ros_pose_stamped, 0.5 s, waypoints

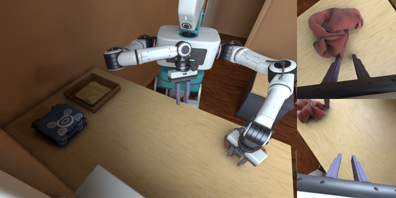R 347 9 131, 31 14 -94, 42 -91 0, 34. L 550 266 16, -14 15 -98, 74 67 0, 41. Base. Camera 906 -67 690, -69 -12 -71, -17 98 0
right_pose: {position: {x: 0.3472, y: 0.0089, z: 0.1310}, orientation: {x: -0.962, y: -0.212, z: -0.169, w: 0.037}}
right_gripper: {position: 0.0337}
left_pose: {position: {x: 0.5500, y: 0.2659, z: 0.0157}, orientation: {x: -0.402, y: -0.910, z: -0.041, w: 0.096}}
left_gripper: {position: 0.0408}
base: {forward: 0.0000, left: 0.0000, turn_left: 0.000}

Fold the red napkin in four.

left_pose: {position: {x: 0.5528, y: 0.2775, z: 0.0157}, orientation: {x: -0.382, y: -0.918, z: -0.038, w: 0.097}}
